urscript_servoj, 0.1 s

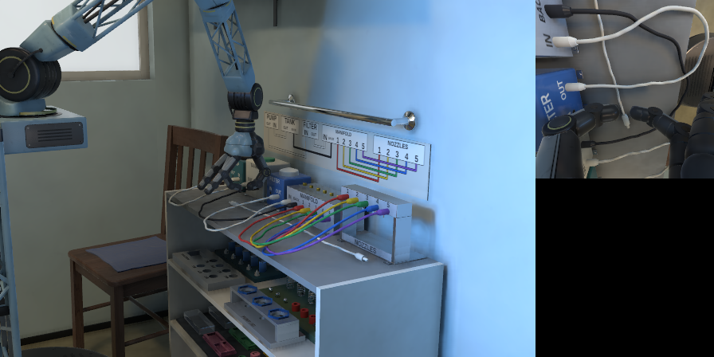R joints 40 50 36 114 127 -36 42, 635 -116 67, -2 -1 -100, -99 15 2, 15, tips 0 -20 158, 30 123 158, 0 18 160, -30 125 157. Torso joints 537. Camera -270 -1702 491, 52 83 -21, 85 -53 0
servoj([0.6913, 0.8713, 0.6298, 1.9907, 2.2175, -0.6218, 0.7313])
rq_move(230)
set_thumb([0.000, -0.020, 0.158])
set_index([0.030, 0.123, 0.158])
set_middle([0.000, 0.018, 0.160])
set_ring([-0.030, 0.125, 0.157])
set_torso([0.537])

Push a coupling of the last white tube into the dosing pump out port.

servoj([0.6707, 0.9002, 0.6104, 1.9831, 2.1934, -0.5961, 0.7473])
rq_move(231)
set_thumb([0.000, -0.021, 0.158])
set_index([0.030, 0.126, 0.156])
